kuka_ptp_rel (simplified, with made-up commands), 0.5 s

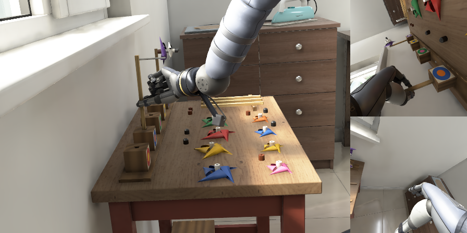R joints 77 49 -50 113 61 -99 50, 545 -226 419, 0 0 -100, 100 0 0, 96, tips 15 -12 123, 21 106 124, 4 106 125, -13 107 122, -28 104 102. L joints 51 79 -103 89 -84 -39 95, 531 528 131, 79 51 -32, -56 82 -7, 0, tips 16 -37 124, 16 -56 126, 7 -44 65, -10 -42 58, -22 -41 52. Torso joints 717. Base. Camera -214 1243 393, 64 -71 -29, -76 -65 -8

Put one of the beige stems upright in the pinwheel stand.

L: PTP_REL {A1 -2.05, A2 -3.01, A3 -0.53, A4 -3.84, A5 -0.82, A6 -2.42, A7 1.61}
